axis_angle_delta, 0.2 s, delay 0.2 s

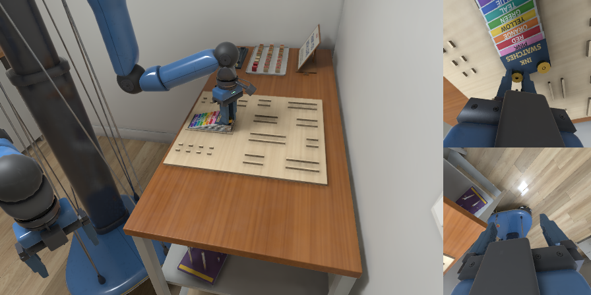R 474 -166 90, 0 0 -100, 0 -100 0, 94. L 308 430 64, 0 0 -100, -5 100 0, 24. Base. Camera 940 -117 626, -60 48 -64, 66 75 -5

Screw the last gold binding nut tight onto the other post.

right position: 0.0 0.0 0.0
left position: 0.0 0.0 -0.1; rotation: 0.00 0.00 -1.00 43.1; gripper: 1.5
base: 0.0 0.0 0.0
